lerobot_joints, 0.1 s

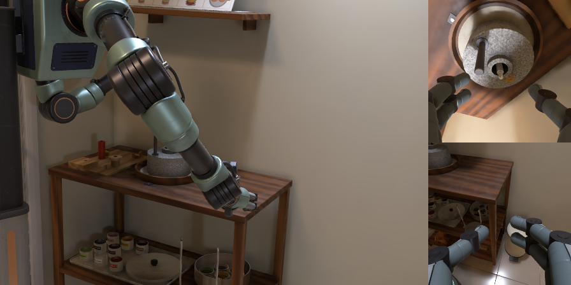R joints -50 65 95 1 30 126, 355 -412 988, 72 51 -47, 61 -79 7, 27, tips 0 -22 145, 12 21 147, -12 21 146. L joints 11 -5 108 1 -99 -125, 532 187 1053, 34 -11 -93, 56 82 10, 73, tips 0 46 146, 12 -45 147, -12 -45 147. Torso joints 904. Base. Camera -546 -1338 1490, 64 73 -26, 76 -65 5
{"right_j1.pos": -50.2, "right_j2.pos": 64.7, "right_j3.pos": 94.8, "right_j4.pos": 1.0, "right_j5.pos": 30.0, "right_j6.pos": 125.6, "right_grip.pos": 21, "right_thumb_x.pos": 0.0, "right_thumb_y.pos": -22.4, "right_thumb_z.pos": 145.3, "right_index_x.pos": 11.5, "right_index_y.pos": 21.4, "right_index_z.pos": 146.7, "right_middle_x.pos": -11.5, "right_middle_y.pos": 21.2, "right_middle_z.pos": 146.4, "left_j1.pos": 11.3, "left_j2.pos": -5.2, "left_j3.pos": 107.6, "left_j4.pos": 1.3, "left_j5.pos": -99.0, "left_j6.pos": -124.8, "left_grip.pos": 58, "left_thumb_x.pos": 0.0, "left_thumb_y.pos": 45.7, "left_thumb_z.pos": 145.8, "left_index_x.pos": 11.5, "left_index_y.pos": -44.7, "left_index_z.pos": 146.8, "left_middle_x.pos": -11.5, "left_middle_y.pos": -44.5, "left_middle_z.pos": 146.9, "t1.pos": 904.1, "forward.pos": 0.0, "left.pos": 0.0, "turn_left.pos": 0.0}

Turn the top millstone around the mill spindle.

{"right_j1.pos": -50.3, "right_j2.pos": 64.9, "right_j3.pos": 94.9, "right_j4.pos": 1.4, "right_j5.pos": 30.0, "right_j6.pos": 125.2, "right_grip.pos": 21, "right_thumb_x.pos": 0.0, "right_thumb_y.pos": -21.9, "right_thumb_z.pos": 145.7, "right_index_x.pos": 11.5, "right_index_y.pos": 20.9, "right_index_z.pos": 145.9, "right_middle_x.pos": -11.5, "right_middle_y.pos": 21.5, "right_middle_z.pos": 146.5, "left_j1.pos": 20.6, "left_j2.pos": -6.8, "left_j3.pos": 90.3, "left_j4.pos": -3.5, "left_j5.pos": -102.0, "left_j6.pos": -124.4, "left_grip.pos": 58, "left_thumb_x.pos": 0.0, "left_thumb_y.pos": 46.1, "left_thumb_z.pos": 145.8, "left_index_x.pos": 11.5, "left_index_y.pos": -44.6, "left_index_z.pos": 146.6, "left_middle_x.pos": -11.5, "left_middle_y.pos": -44.9, "left_middle_z.pos": 146.9, "t1.pos": 904.1, "forward.pos": 0.0, "left.pos": 0.0, "turn_left.pos": 0.0}
